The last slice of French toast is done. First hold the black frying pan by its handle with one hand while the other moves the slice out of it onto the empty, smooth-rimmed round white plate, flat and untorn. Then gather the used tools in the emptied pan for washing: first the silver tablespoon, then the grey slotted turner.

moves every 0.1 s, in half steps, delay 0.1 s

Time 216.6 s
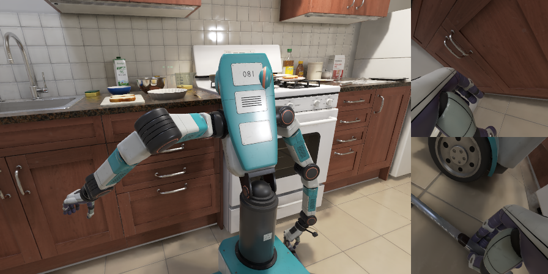C519 R623764500510599503401510488015t515532622i523562623m506562623r492529572l483531563e631635505 L377631423478597509590524464050t515485622i521420623m504420622r488419619l472418606e469540386

R500488500r500499496l501500496 L502500498
R500484500t501513496r500499496
R500482500r500499496l500500498
R502480500
R500486500t501514495r500500497l500501499
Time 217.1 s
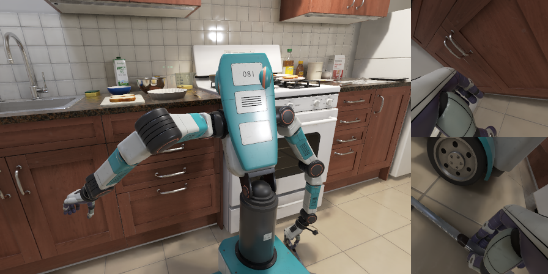C519 R623761500510599503401510488015t515532622i523562623m506562623r492528567l484530558e637631505 L378631422478597509590524464050t515485622i521420623m504420622r488419619l472418606e469540386

R500494500
R500498500
Rr500501498
hold
Rt502525490i499488497m500487495l500500502
R500498500t505538480i497481494m499480490r500501499
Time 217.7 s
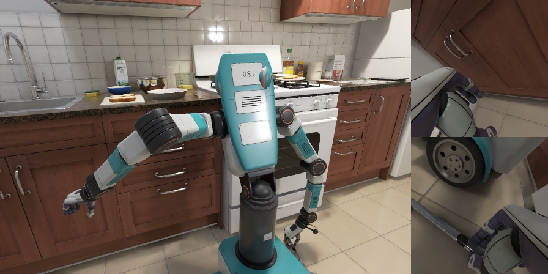C519 R623759500510599503401510488015t515532622i523562623m506562623r492529565l483531557e640629506 L378631422478597509590524464050t515485622i521420623m504420622r488419619l472418606e469540386

R500496500t506542475i497478492m499478488r500501498 L500498500
R500496500t507543474i497478492m498477488r500500498l501500500
R498496502m499477487
Rm498476487
Rt509543473i489482493
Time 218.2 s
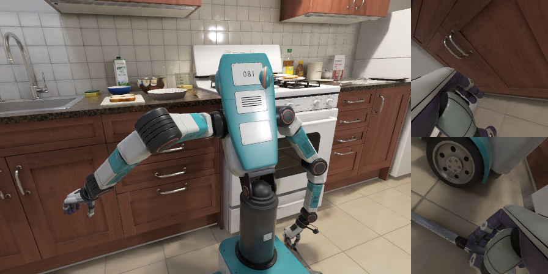C519 R623759500510599503401510488012t513532622i531557622m508562623r492529565l483531557e641629506 L378631423478597509590524464050t515485622i521420623m504420622r488419619l472418606e469540386

R502496500t511544472m498475486
L500500500
R500498498t512542474i499478492
hold
Ri503475491
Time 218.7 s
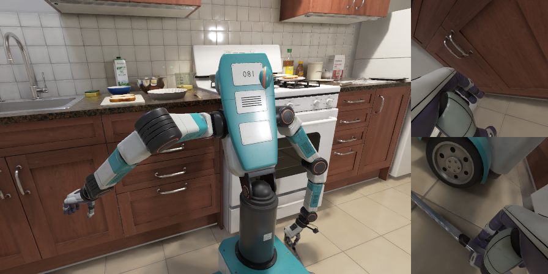C519 R623758500510599503401510487013t515533622i517562622m505561623r492529564l483531557e641628506 L378631422478597509590524464050t515485622i521420623m504420622r488419619l472418606e469540386

hold
R502490500504500502500t505537479i504479493m500480489
R508474500512498504500t504533483i504481494m500482491
R514460502518496504500t503530485i502483495m500484492
R516448504522492506500t500528487i498484495m500485493
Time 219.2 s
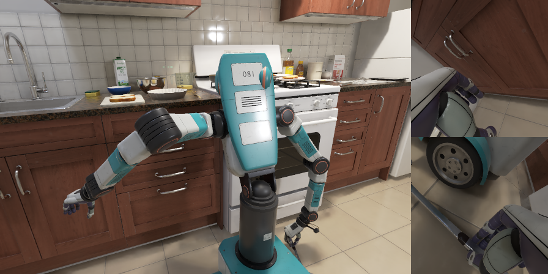C519 R624756501509599507401510487013t518533622i524562623m505560623r492529564l483531557e644626505 L378631423478597509590524464050t515485622i521420623m504420622r488419619l472418606e469540386

R518444506526492508500t499527488i498486496m499486493
R518444506526492508500t499526489m501487494
R520444506526492508500t499526489i498487496
R520444508526492508500t499525489m500488494
R518448506526494508500i498489497
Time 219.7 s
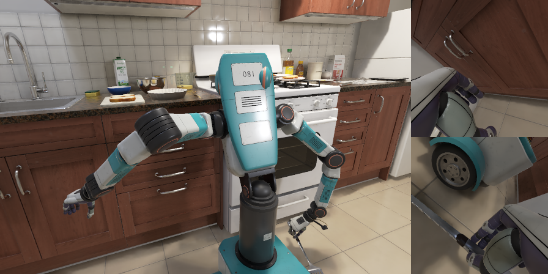C519 R628741503501596529402507482014t516532622i524561623m507561623r492529564l483531557e657613496 L378631423478597509590524464050t515485622i521420623m504420622r488419619l472418606e469540386

R518450506526494510500i498490497
R518450504526494510500t502524490 L500500500
R520452506526494510500
R520454506526494510500 L500500502
R520456506526494510500e508482490 L500498500
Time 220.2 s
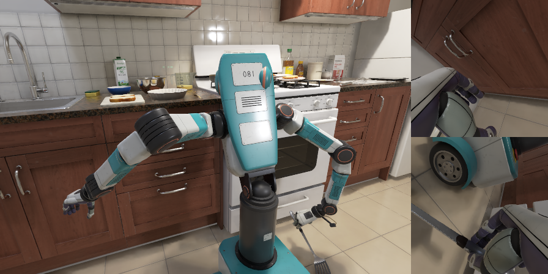C519 R633726506489584553403502476014t515532622i524561622m507562623r492529564l483531557e663602487 L377631423478597509590524464050t515485622i521420623m504420622r488419619l472418606e469540386

R518458506526494510500
R518460506526496508500
R518462506526498508500
R518464508526498508500
R516466506526500508500
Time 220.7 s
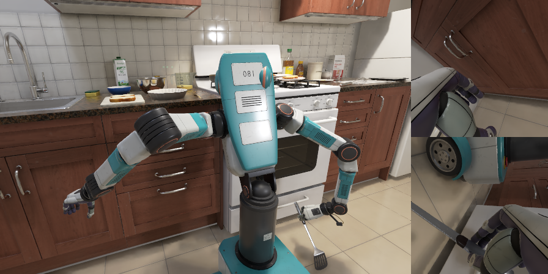C519 R637715508481569569404500473014t515532622i524561622m507562623r492529564l483531557e664600485 L377631423478597509590524464050t515485622i521420623m504420622r488419619l472418606e469540386

R514468504526500508500
R512470504528500506500
R508474502528500506500
R504476500526500508500
R502476500526500508500
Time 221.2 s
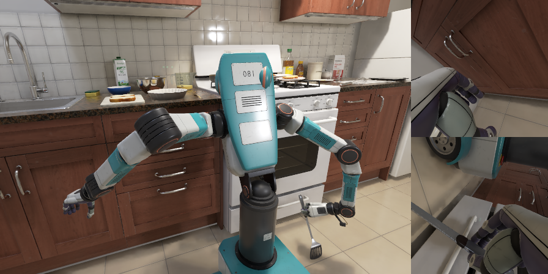C519 R641706510476548584404500472014t515532622i524561622m507562623r492529564l483531557e662601479 L378631422478597509590524464050t515485622i521420623m504420622r488419619l472418606e469540386

R500476498528500506500t503524490
R500476498528500506500
R500474498526500508500
R500474500526500508500
R500474500524500506500
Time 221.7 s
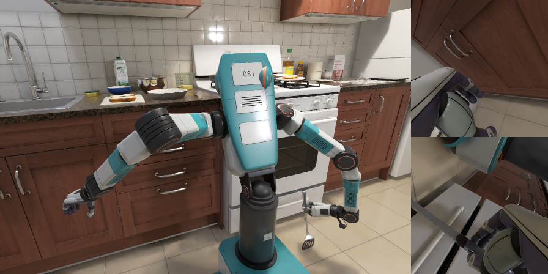C519 R641697510473522594404500472014t516532622i524561622m507561623r492529564l483531557e656608475 L378631422478597509590524464050t515485622i521420623m504420622r488419619l472418606e469540386

R500478500520502506500
R500486500514502504500
R500494500
hold
hold
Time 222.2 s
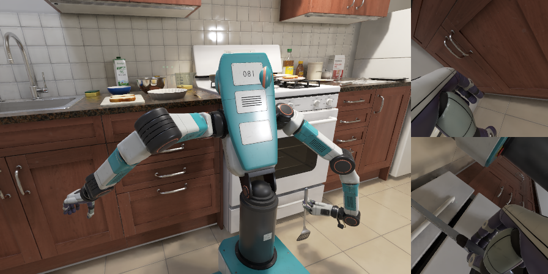C519 R641693510473508596404500473014t516532622i524561622m507561623r492529564l483531557e655610474 L378631422478597509590524464050t515485622i521420623m504420622r488419619l472418606e469540386

hold
R500498500 L500498500
R500494500 L500494500
R498486504e502486496 L500486498e500490496
R498480504e500480492 L500480498502500500500e500484492
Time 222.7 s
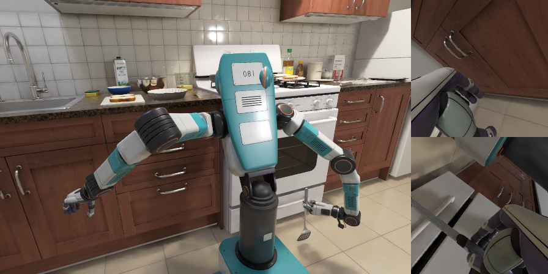C519 R641693510473508596404500473014t516532622i524561622m507561623r492529564l483531557e655609474 L377631423478597509590524464050t515485622i521420623m504420622r488419619l472418606e469540386

R500474500e500476490 L500474498e498476490
R500468498500498500500e502470488 L500470500e496470490
R500462500e504462486 L500462500e496464488
R500456500e506456482 L500456502e496458488
R500450498e510450482 L500450502e496452488
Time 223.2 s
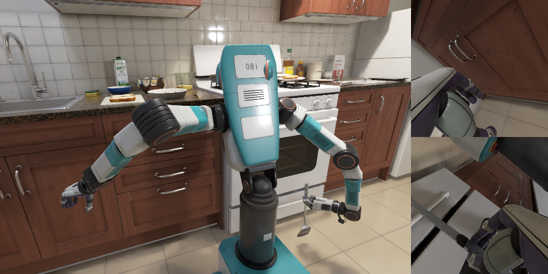C519 R641685511472508596404500472014t516532622i524561622m507561623r492529564l483531557e656601471 L377623422478597510590524464050t515485622i521420623m504420622r488419619l472418606e468533383

R500446500e512444482 L500446500e496448490
R500446500e512446482 L500448500e498448490
R500454500502500500500e506454486 L500454500e496456488
R500456500e504458488 L500456498e496458488
R500456500e504458486 L500458500e496458488
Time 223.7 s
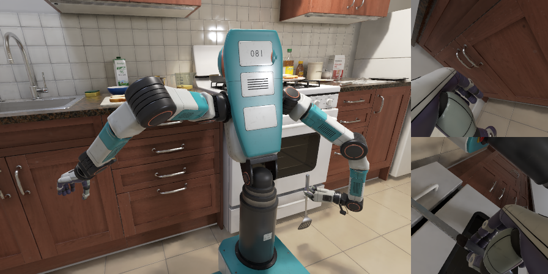C519 R641671511472508596404500472014t516532622i524561622m507561623r492529564l483531557e659587466 L377609423478597510590524464050t515485622i521420623m504420622r488419619l472418606e467519380

R500456500e504458486 L500458500e496458490
R500458498e506458488 L500456500e496458490
R500460498e506460490 L500458500e498462490
R500460500e504462490 L500462500e496464490
R500458500e504458488 L500460500e496460490
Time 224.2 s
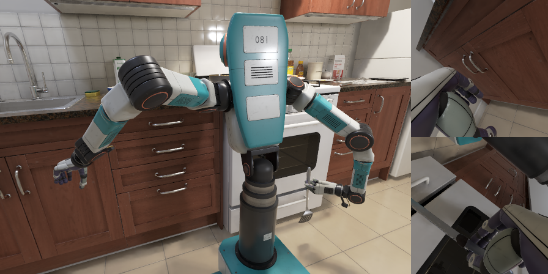C519 R641660511472507596404500472014t516532622i524561622m507561623r492529564l483531557e660575463 L377597423478597510590524464050t515485622i521420623m504420622r488419619l472418606e467508377

R500458500e504460488 L500458498e496460490
R500460500e504462490 L500460498e498462490
R500460500e504462490 L500460500e496464490
R500460498e504462490 L500460500e496462490
R500460498e502462490 L500460498e496462492
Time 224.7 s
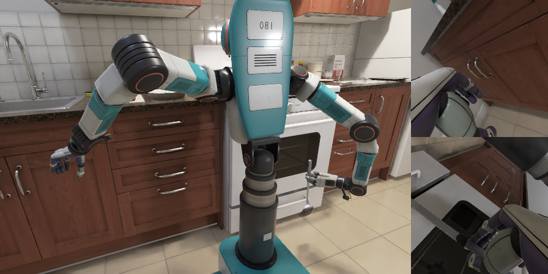C519 R640649511472507596404500472014t516532622i524561622m507561623r492529564l483531557e661565460 L377587423478597510590524464050t515485622i521420623m504420622r488419619l472418606e466498374

R500456500e504458490 L500458500e496460492
R502456500e504458490 L500458502e496460492
R502460498e502460490 L500460502e496462492
R500462500e502462490 L500460502e496464492
R500460500e502462492 L500460500e498462492
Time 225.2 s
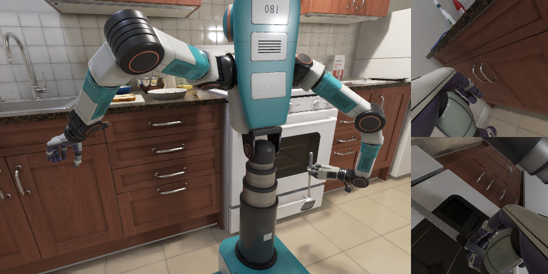C519 R641637511472507596404500472014t516532622i524561622m507561623r492529564l483531557e662554457 L377575423478597510590524464050t515485622i521420623m504420622r488419619l472418606e465487372

R500456500e504458490 L500458500e498460492
R500458500e504458492 L500458498e498462492
R500462500e502462492 L500460498e498464492
R500462500e502464492 L500462498e498464492
R500460498i499490498m499486494e502460492 L500460500e498462494
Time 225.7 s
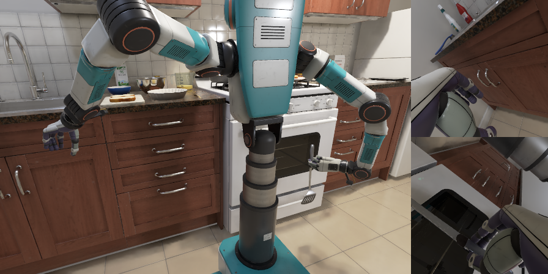C519 R641626511472507596404500472014t516532622i524561622m507561623r492529564l483531557e663543455 L377564423478597510590524464050t515485622i521420623m504420622r488419619l472418606e464477370

R500460500e502462492 L500462500e498464494
R500460500e502460492 L500462500e498464494
R500460500e502460492 L500460500e498462494
R502462498498500500500e500462494 L500462500e498464494
R500458498e500460492 L502460500e498462494
